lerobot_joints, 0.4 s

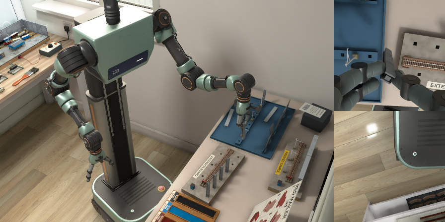R joints -49 1 107 0 -58 -90, 99 -241 670, 0 0 -100, -1 100 0, 126, tips 0 -75 146, 12 74 147, -12 74 147. L joints 32 6 84 5 -114 105, 574 285 956, 4 2 -100, 29 -96 0, 8, tips 0 9 145, 12 -12 144, -12 -19 147. Torso joints 782. Base. Camera 1321 -831 2139, -58 51 -64, 68 73 -4
{"right_j1.pos": -48.9, "right_j2.pos": 0.6, "right_j3.pos": 106.6, "right_j4.pos": 0.2, "right_j5.pos": -57.9, "right_j6.pos": -90.2, "right_grip.pos": 100, "right_thumb_x.pos": 0.0, "right_thumb_y.pos": -74.9, "right_thumb_z.pos": 145.6, "right_index_x.pos": 11.5, "right_index_y.pos": 73.7, "right_index_z.pos": 146.7, "right_middle_x.pos": -11.5, "right_middle_y.pos": 73.7, "right_middle_z.pos": 146.7, "left_j1.pos": 32.4, "left_j2.pos": 6.4, "left_j3.pos": 83.8, "left_j4.pos": 5.0, "left_j5.pos": -113.6, "left_j6.pos": 105.4, "left_grip.pos": 6, "left_thumb_x.pos": 0.0, "left_thumb_y.pos": 9.4, "left_thumb_z.pos": 144.7, "left_index_x.pos": 11.5, "left_index_y.pos": -12.4, "left_index_z.pos": 144.1, "left_middle_x.pos": -11.5, "left_middle_y.pos": -19.2, "left_middle_z.pos": 146.7, "t1.pos": 781.8, "forward.pos": 0.0, "left.pos": 0.0, "turn_left.pos": 0.0}

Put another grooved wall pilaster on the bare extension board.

{"right_j1.pos": -49.0, "right_j2.pos": 0.6, "right_j3.pos": 106.7, "right_j4.pos": 0.3, "right_j5.pos": -57.8, "right_j6.pos": -90.2, "right_grip.pos": 100, "right_thumb_x.pos": 0.0, "right_thumb_y.pos": -74.9, "right_thumb_z.pos": 145.6, "right_index_x.pos": 11.5, "right_index_y.pos": 73.6, "right_index_z.pos": 146.8, "right_middle_x.pos": -11.5, "right_middle_y.pos": 73.6, "right_middle_z.pos": 146.8, "left_j1.pos": 40.1, "left_j2.pos": -6.1, "left_j3.pos": 67.9, "left_j4.pos": -5.6, "left_j5.pos": -108.1, "left_j6.pos": 128.4, "left_grip.pos": 0, "left_thumb_x.pos": 0.0, "left_thumb_y.pos": 4.9, "left_thumb_z.pos": 143.0, "left_index_x.pos": 11.5, "left_index_y.pos": -6.1, "left_index_z.pos": 141.5, "left_middle_x.pos": -11.5, "left_middle_y.pos": -19.3, "left_middle_z.pos": 146.7, "t1.pos": 781.9, "forward.pos": -0.1, "left.pos": 0.1, "turn_left.pos": 0.0}
